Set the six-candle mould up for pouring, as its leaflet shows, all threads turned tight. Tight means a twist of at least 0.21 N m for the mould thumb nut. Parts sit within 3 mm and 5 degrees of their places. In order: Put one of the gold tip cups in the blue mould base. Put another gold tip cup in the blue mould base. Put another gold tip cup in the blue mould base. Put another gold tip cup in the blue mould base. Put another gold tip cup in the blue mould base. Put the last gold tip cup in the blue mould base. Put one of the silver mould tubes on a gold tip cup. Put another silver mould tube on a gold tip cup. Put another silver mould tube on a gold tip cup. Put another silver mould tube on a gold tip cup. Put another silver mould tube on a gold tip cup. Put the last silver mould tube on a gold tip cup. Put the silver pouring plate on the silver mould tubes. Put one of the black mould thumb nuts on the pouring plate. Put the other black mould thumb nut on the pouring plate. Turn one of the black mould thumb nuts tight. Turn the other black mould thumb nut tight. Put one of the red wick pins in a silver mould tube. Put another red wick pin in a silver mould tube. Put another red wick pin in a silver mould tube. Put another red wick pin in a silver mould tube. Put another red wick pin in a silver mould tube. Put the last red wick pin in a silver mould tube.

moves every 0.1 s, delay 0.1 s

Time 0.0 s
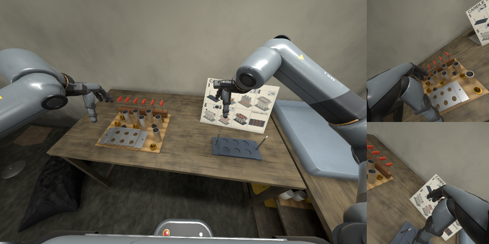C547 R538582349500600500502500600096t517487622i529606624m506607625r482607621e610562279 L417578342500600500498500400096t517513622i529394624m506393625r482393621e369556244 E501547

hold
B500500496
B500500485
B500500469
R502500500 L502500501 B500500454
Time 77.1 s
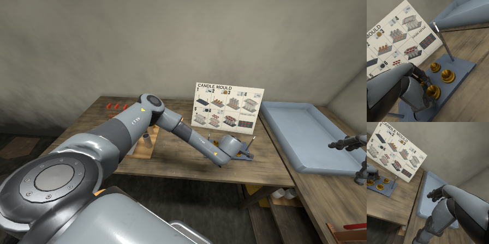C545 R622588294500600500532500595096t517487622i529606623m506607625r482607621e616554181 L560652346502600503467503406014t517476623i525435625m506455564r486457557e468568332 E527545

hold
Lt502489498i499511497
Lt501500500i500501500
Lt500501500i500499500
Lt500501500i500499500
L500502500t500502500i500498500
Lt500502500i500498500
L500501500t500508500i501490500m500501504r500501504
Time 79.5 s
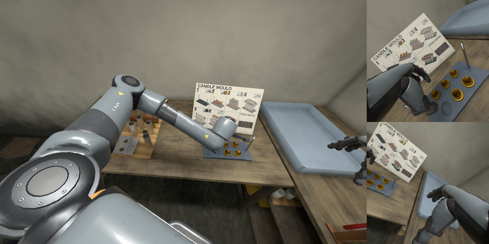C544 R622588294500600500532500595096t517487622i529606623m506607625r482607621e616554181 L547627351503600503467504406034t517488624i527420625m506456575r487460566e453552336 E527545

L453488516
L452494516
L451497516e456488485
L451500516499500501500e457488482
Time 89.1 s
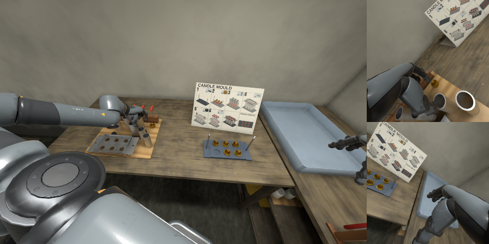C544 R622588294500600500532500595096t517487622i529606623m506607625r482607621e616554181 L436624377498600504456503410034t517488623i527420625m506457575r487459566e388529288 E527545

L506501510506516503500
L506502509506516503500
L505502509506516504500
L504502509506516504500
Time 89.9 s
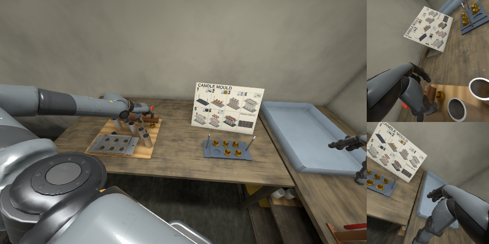C545 R622588294500600500532500595096t517487622i529606623m506607625r482607621e616554181 L441626387494597523418508443034t517488623i527420625m506457575r487459566e391532296 E527545

L504508510505516504500
L504513512505515504500
L503516512504512503500
L501516510
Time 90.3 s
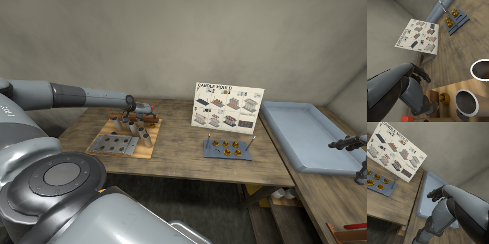C544 R622588294500600500532500595096t517487622i529606623m506607625r482607621e616554181 L443630392495595532407507464034t517488623i527420625m506457575r487459566e394535303 E527545

L500513506
L500507502
L500502500
hold
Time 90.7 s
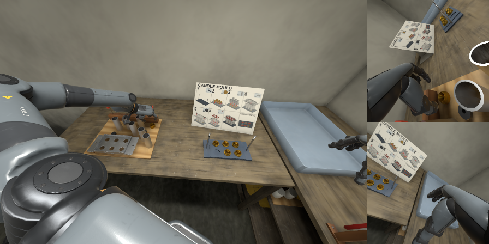C545 R622588294500600500532500595096t517487622i529606623m506607625r482607621e616554181 L444636395496594534405506469034t517488623i527420625m506457575r487459566e397538307 E527545

hold
hold
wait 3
L501499500
L501499500500501500500
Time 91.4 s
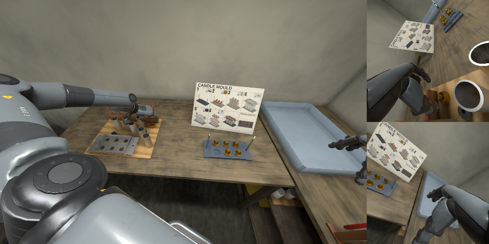C545 R622588294500600500532500595096t517487622i529606623m506607625r482607621e616554181 L444636395495594534405506469034t517488623i527420625m506457575r487459566e397538307 E527545

L500500500
hold
Lt500498500i500502500
L500505502
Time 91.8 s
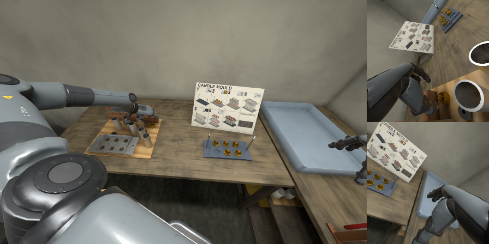C545 R622588294500600500532500595096t517487622i529606623m506607625r482607621e616554181 L444636395496594534405506470034t517488623i527420625m506457575r487459566e397539307 E527545

L500512504t500493500i499507500m500500499r500500499
L499520507t500497500i500503500m500499500r500500501e508510512
L499527509t500495500i500505500r500501500e509516513
L500526510t499500500i500499500m500500501r500500501e507520510
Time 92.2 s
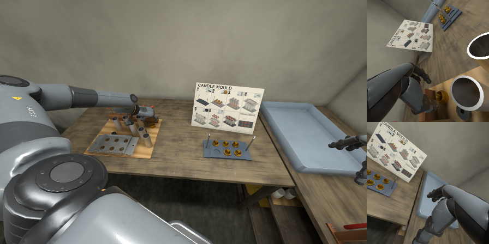C544 R622588294500600500532500595096t517487622i529606623m506607625r482607621e616554181 L444641396496594534405506470027t517484624i526425625m506456574r487459566e399542311 E527545

L499523508e505521508
L499516506t500501500e503517505
L499511503e501512501
L500505502
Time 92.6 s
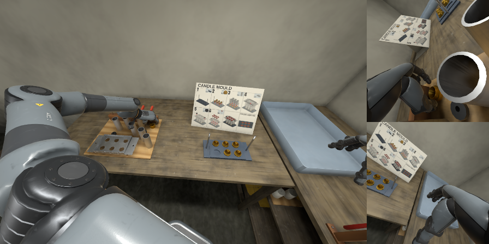C545 R622588294500600500532500595096t517487622i529606623m506607625r482607621e616554181 L444651400496594533405506470027t516483624i526424625m506456575r487459567e401550314 E527545

hold
hold
Lt500498500i500502500
Lt500495500i500505500
hold
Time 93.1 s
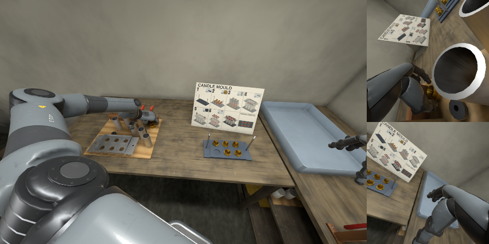C545 R622588294500600500532500595096t517487622i529606623m506607625r482607621e616554181 L443652401496594534405507470027t517483624i526424625m506456575r487459567e401552314 E527545

Lt500495500i500505500
Lt500496500i500505500
Lt500496500i500505500
Lt500496500i500505500
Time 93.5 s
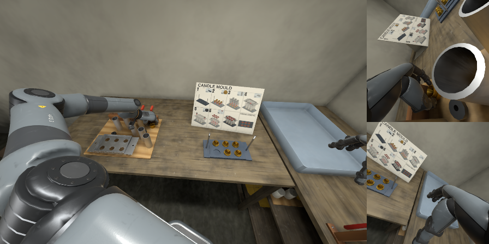C545 R622588294500600500532500595096t517487622i529606623m506607625r482607621e616554181 L443652401496594534405506470018t517478624i526430625m506456575r487459567e401552314 E527545

Lt500498500i500502500
Lt500491498i499509497m500500498r500500498
Lt502483495i499516494m500500497r500500497
Lt502479494i498520493
L500495498m500500497r500500497
L501489495t503484497i499515496m500500497r500500497
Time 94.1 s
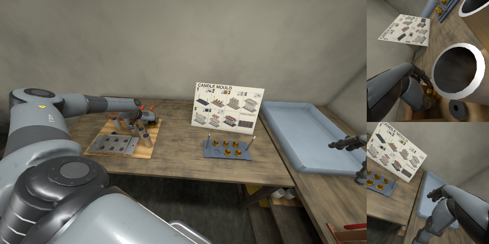C545 R622588294500600500532500595096t517487622i529606623m506607625r482607621e616554181 L444652401496594534405507470014t516475623i525434624m506456573r487459564e401552314 E527545

L505481490t503491499i499509498m500500497
L510474485501499500500t503492499m500500497r500500497
L513476484t503490498i499511497m500500497
L515483485500499500500t502487497i499513496m500500497r500500497
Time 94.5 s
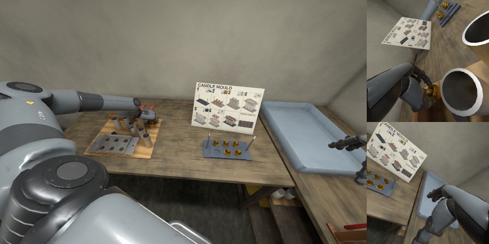C545 R622588294500600500532500595096t517487622i529606623m506607625r482607621e616554181 L446645396495594534405506469014t516476624i525433625m506456569r487459561e399545311 E527545

L515489486t502484496i499515495m500500497r500499497
L515490486t502482495i498517494m500500497
L514489487500499499500t503480494i498520493
L513491489m500499498r500499499e494497493
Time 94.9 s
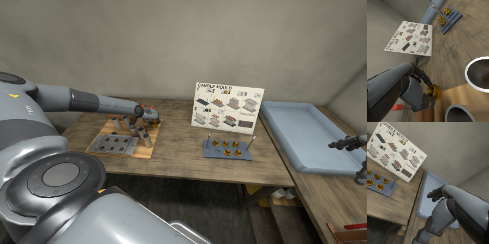C545 R622588294500600500532500595096t517487622i529606623m506607625r482607621e616554181 L452639390495594534405506469014t516475624i525434625m506456566r487459557e398538308 E527545

L512494489500499500500e493504493
L512496489e494506494
L513495489499500499500e494507494
L510496491e495504494
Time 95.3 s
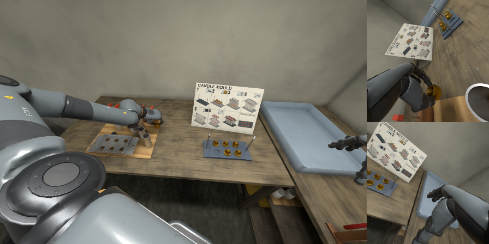C545 R622588294500600500532500595096t517487622i529606623m506607625r482607621e616554181 L457636386494594534406506467014t515475623i525434625m506455564r486458557e395538305 E527545

L510495491500499499500e496503495
L511494492
L510495490500499500500
L519490484500498500500
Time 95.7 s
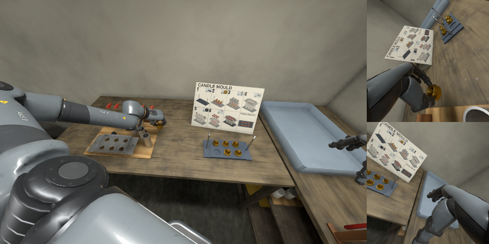C545 R622588294500600500532500595096t517487622i529606623m506607625r482607621e616554181 L461634382495594533406507466014t515475623i525434625m506455564r486458557e393539303 E527545

L532485473500498500500
L540482469500497500500
L543481470500496500500
L544481472500496500500
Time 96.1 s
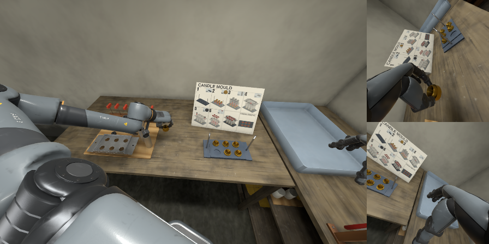C545 R622588294500600500532500595096t517487622i529606623m506607625r482607621e616554181 L474628372493594533408506462014t515475623i525434625m506455564r486458557e393539302 E527545

L545481475500496500500t505480495
L546481478500496500500
L547481479500496500500
L549481482500496500500
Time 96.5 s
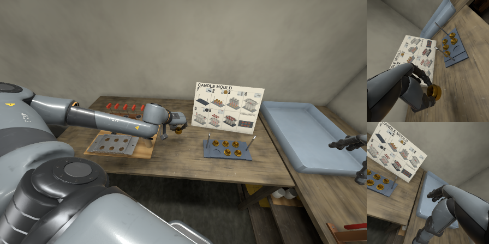C545 R622588294500600500532500595096t517487622i529606623m506607625r482607621e616554181 L493620361491594533410506456014t516475623i525434625m506455564r486458557e396545308 E527545

L549481485500496500500
L550482487500496500500
L550485489501496500500
L552492489501497500500
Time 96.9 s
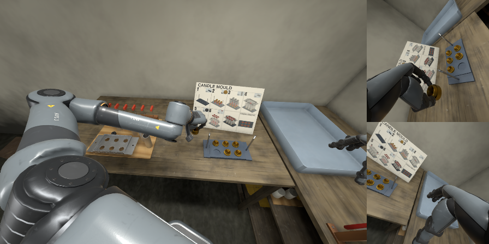C545 R622588294500600500532500595096t517487622i529606623m506607625r482607621e616554181 L515612354489594532413506451014t517475623i525434625m506455564r486458557e409556321 E527545

L551502490500497500500
L546518491500496500500
L538533493501497499500e542525507
L527544495501497499500
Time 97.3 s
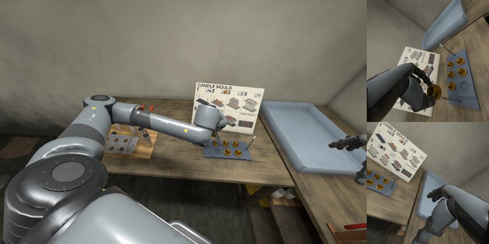C545 R622588294500600500532500595096t517487622i529606623m506607625r482607621e616554181 L537614349486594531416506446014t517475623i525434625m506455564r486458557e432568330 E527545

L517549496
L509551497500498499500
L504549499
L501539500e505516493
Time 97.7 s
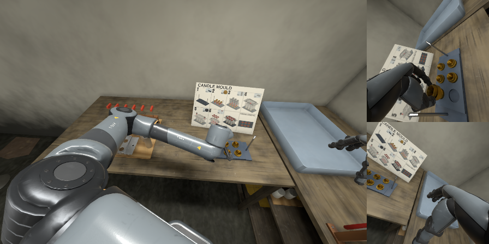C545 R622588294500600500532500595096t517487622i529606623m506607625r482607621e616554181 L546634347485594531419506442014t517475623i525434625m506455564r486458557e443580329 E527545

L499528500500500500500e503509496
L498514500
L499505499
hold
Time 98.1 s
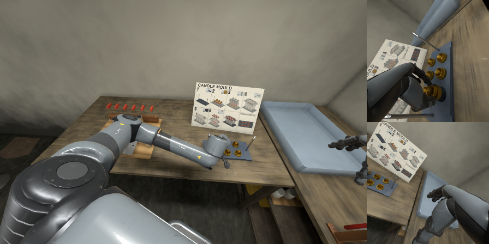C545 R622588294500600500532500595096t517487622i529606623m506607625r482607621e616554181 L546647347485594531419506442014t517475623i525434625m506455564r486458557e445585327 E527545

hold
hold
L498504500500500499500
L497509499500500498500
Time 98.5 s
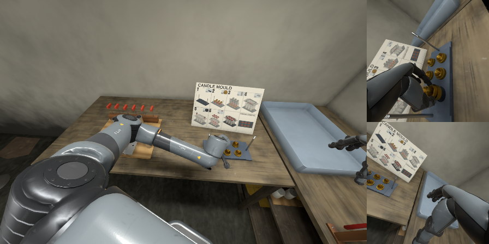C545 R622588294500600500532500595096t517487622i529606623m506607625r482607621e616554181 L546647347485594531419507442014t517475623i525434625m506455564r486458557e445585327 E527545

L498509499499500498500
L499507499
L500505499
L500504499
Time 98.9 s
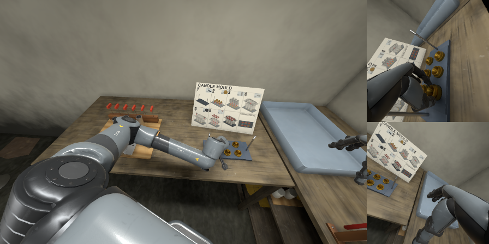C545 R622588294500600500532500595096t517487622i529606623m506607625r482607621e616554181 L546651347487594530419508442014t517475623i525434625m506455564r486458557e443587326 E527545

L500502500
hold
L500501500
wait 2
L499502500t502490498i499510497
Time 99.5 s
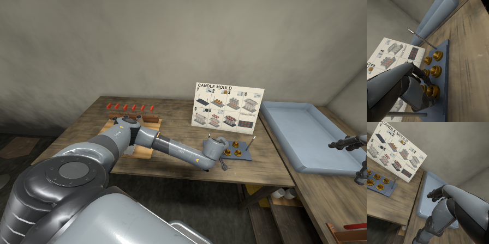C544 R622588294500600500532500595096t517487622i529606623m506607625r482607621e616554181 L546652347488594530419508442014t516475623i525433625m506455564r486458557e444588325 E527545

Lt501500500i500501500
Lt500501500i500499500
Lt500502500i500499500
Lt500502500i500498500
Lt500503500i500498500
Lt501508500i501492500m500501504r500501504
Lt501509500i501491500m500500506r500502506
L500500501t501505500i501492500m500500506r500502508
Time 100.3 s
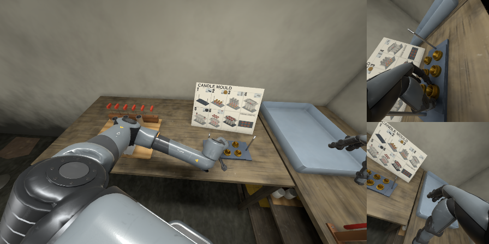C545 R622588294500600500532500595096t517487622i529606623m506607625r482607621e616554181 L546653347487594530419508442024t516481624i526427625m506456566r487458558e443588325 E527545

Lt500501500i500498500m500500506
Li500501500m500500505r500500504
Lt500499500i500502500m500501504
L500494499
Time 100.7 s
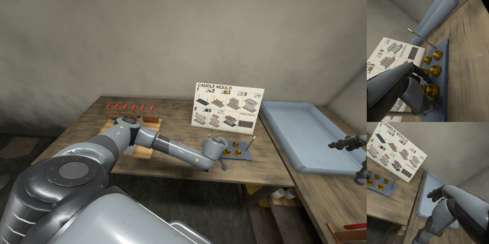C545 R622588294500600500532500595096t517487622i529606623m506607625r482607621e616554181 L546653347487594530419508442029t517484624i526423625m506456573r487460565e443588325 E527545

L501485497r500500501
L499474497m500500501
L494463498497500499500e489481508
L487457501492500497500e478474508
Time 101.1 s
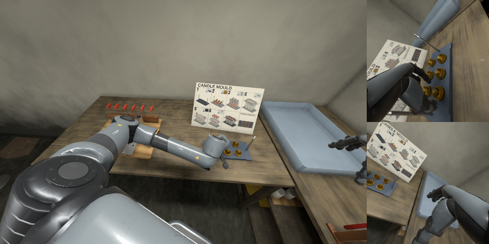C545 R622588294500600500532500595096t517487622i529606623m506607625r482607621e616554181 L545644346488595530419508442027t517484624i526424625m506457575r487460567e442586326 E527545

L480456503488500495500e469469505
L475457505485500494500e463469500
L473457507484500494500e462466497
L474461506486500495500
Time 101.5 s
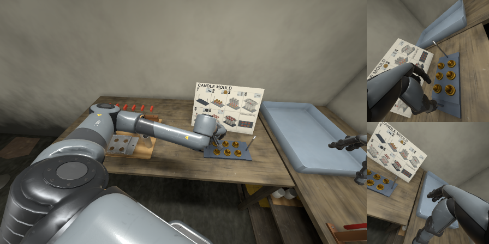C545 R622588294500600500532500595096t517487622i529606623m506607625r482607621e616554181 L537626347496599511419503441028t517484624i526424625m506456575r487460567e430574328 E527545

L478465505491500497500
L484476504
L492489502
L498497500499499500500
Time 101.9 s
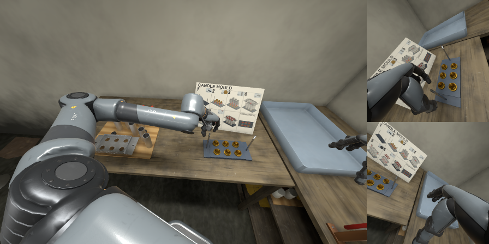C544 R622588294500600500532500595096t517487622i529606623m506607625r482607621e616554181 L528613348500600501419500441028t517484624i526424625m506456575r487460567e418561326 E527545

hold
L500501501500500500500
hold
L500500500
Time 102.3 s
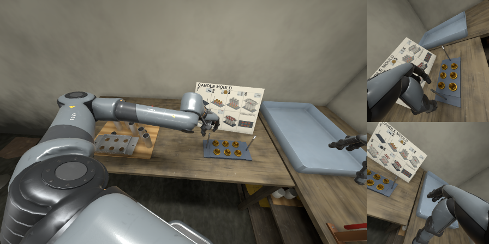C545 R622588294500600500532500595096t517487622i529606623m506607625r482607621e616554181 L528613348500600500420500440028t517484624i526424625m506456575r487460567e417561326 E527545

Li500499500
Lt500507501i501491501m500499511
Lt500517501i502481501m500489531
Lt500525499i502477500m500461546
Lt500522497i502480497m500440537
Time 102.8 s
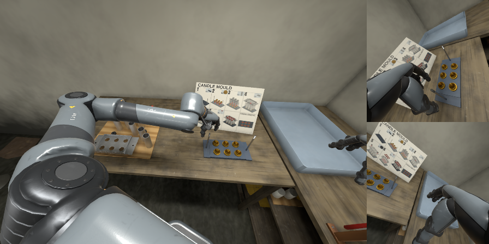C545 R622588294500600500532500595096t517487622i529606623m506607625r482607621e616554181 L528612348500600500420500440046t517494625i527410626m506453596r487460567e417561326 E527545

Lt500514497i501488497m500454519
Lm500473502
Lm500488499
Lm500492500
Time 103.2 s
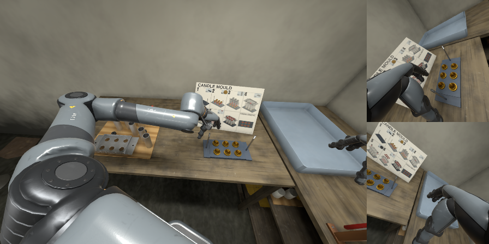C545 R622588294500600500532500595096t517487622i529606623m506607625r482607621e616554181 L528612348500600500420500440096t517512622i529394623m506399624r487460567e417561326 E527545

hold
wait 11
L499499500t500498501i500501501m500501500
L495496500t500487502i499511502m500507500
L488493501t500482502i498516502m500512500
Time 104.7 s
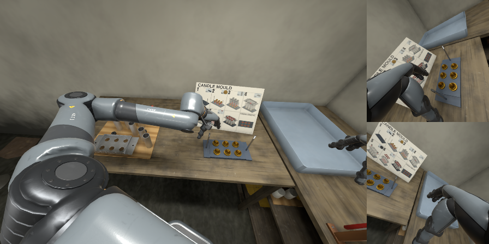C545 R622588294500600500532500595096t517487622i529606623m506607625r482607621e616554181 L528612348500600500420500440096t517512622i529394623m506393625r487460567e417561326 E527545

L472498503i499511500m500512500
L458506505t500490500i500505498m500512500
L450510506499501500500t500490500i500504499m500512500
L448510506t500493500i499510500m500512500
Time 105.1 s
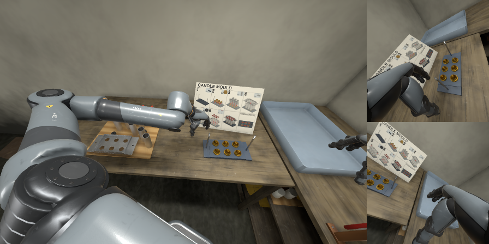C545 R622588294500600500532500595096t517487622i529606623m506607625r482607621e616554181 L514613350500600500420500441069t517494624i528409625m506408625r487460567e407555320 E527545

L449510506500501500500t500497500i500501500m500499500
L449511506500502500500t500493500i500501500m500500499r500500499
L449511506t500500499i500501500m500503500r500501500
L449511506499501500500t500498500m500505500r500500501
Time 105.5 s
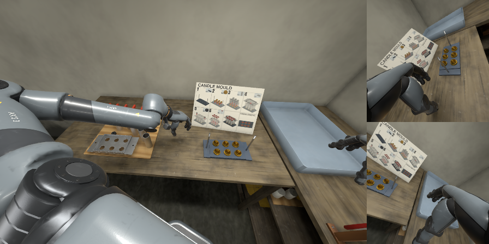C545 R622588294500600500532500595096t517487622i529606623m506607625r482607621e616554181 L491617353500600501418501443057t517486624i527413625m506413624r487460566e394541305 E527545

L448510507i500504500m500505501r500500501
L448510507500501501500i500504500m500504500
L448511507500501501500t500499500i500500499m500501500
L449511507t501490499i500504500m500505499r500500498
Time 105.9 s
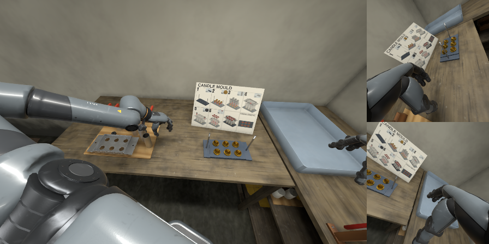C545 R622588294500600500532500595096t517487622i529606623m506607625r482607621e616554181 L468622356500600501417501444051t517486624i527418625m506419625r487460567e392527293 E527545

L451510507t500500499i500502500m500501500r500500499
L457509506500501501500t500502500
L470509504r500500501
L483509501
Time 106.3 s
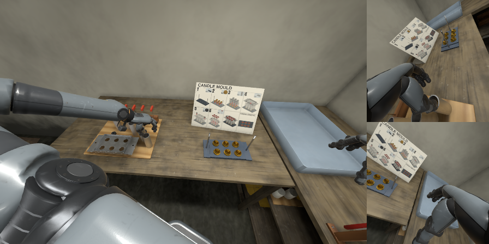C545 R622588294500600500532500595096t517487622i529606623m506607625r482607621e616554181 L448626359500600501417501445047t517484623i527420625m506421625r487460566e391522288 E527545

L492506500
hold
hold
hold
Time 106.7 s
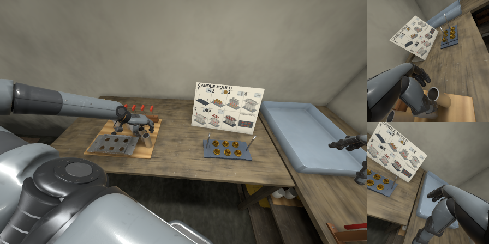C545 R622588294500600500532500595096t517487622i529606623m506607625r482607621e616554181 L445628360500600500417500445049t517486624i527420625m506421625r487460567e391523288 E527545

hold
L500508500
L500515500
L501516500
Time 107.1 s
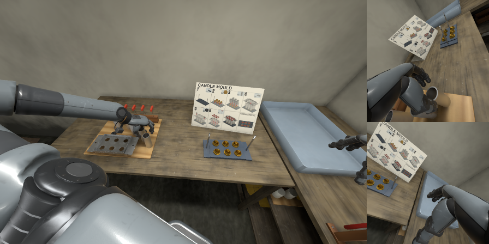C544 R622588294500600500532500595096t517487622i529606623m506607625r482607621e616554181 L445630359500600500416500445049t517486624i527420625m506421625r487460567e391524289 E527545

L500512500
L500506500
hold
hold
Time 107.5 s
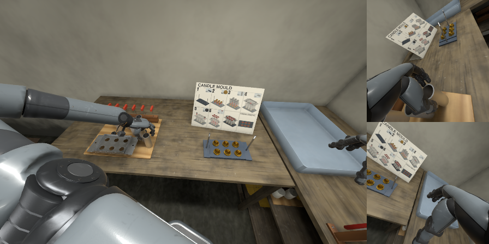C545 R622588294500600500532500595096t517487622i529606623m506607625r482607621e616554181 L445635360500600500417500445049t517486624i527420625m506421625r487460567e391526291 E527545

hold
Lt500497500i500503500m500503500
Lt500494500i500505500m500505500
Li500505500m500505500
Lt500495500i499505500m500505500
Lt500496500i499506500m500505500
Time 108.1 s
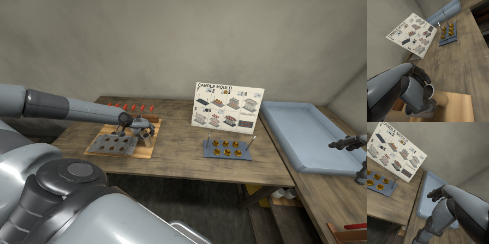C545 R622588294500600500532500595096t517487622i529606623m506607625r482607621e616554181 L445634360500600500417500445040t517481624i526425625m506425625r487460567e391526291 E527545

Lt500496500i499506500m500505500
Lt500501500i499506500m500505500
Lt500496499i500502499m500502499
Lt501488497i500504498m500504498r500500497
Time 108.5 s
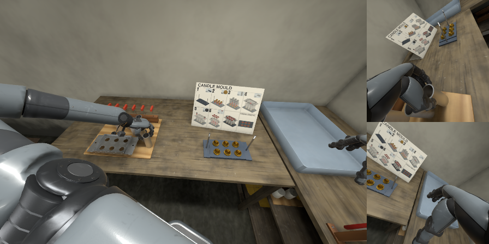C545 R622588294500600500532500595096t517487622i529606623m506607625r482607621e616554181 L445634360500600500417500445034t517480624i526430625m506429625r487460567e391526291 E527545

Lt502480495i500506498m500506497
L500499500t502480495i499508498r500500497
L500494500t501482496i499509498m500508497r500500497
L502487500i499510498r500500497
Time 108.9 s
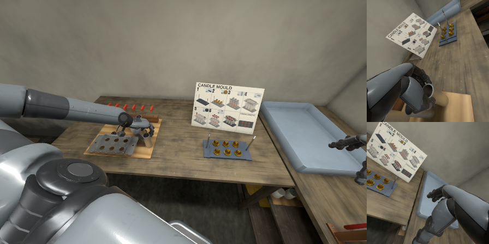C545 R622588294500600500532500595096t517487622i529606623m506607625r482607621e616554181 L445635359500600500417500445032t517477623i526429624m506429624r487460564e391526291 E527545

L508480502r500500497
L517476505r500500497
L532480509
L544489512t503483496r500499497
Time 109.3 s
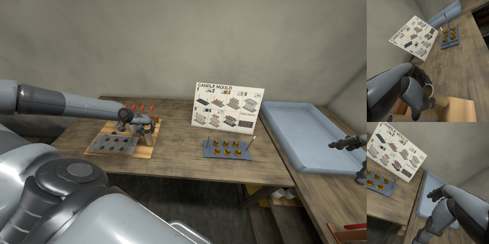C545 R622588294500600500532500595096t517487622i529606623m506607625r482607621e616554181 L449627361500600500417500445031t516478623i526430624m506430624r487460560e391524289 E527545

L551495513499500499500
L553498514
L552499514m500508498r500499499e508532530
L552499513e514533532
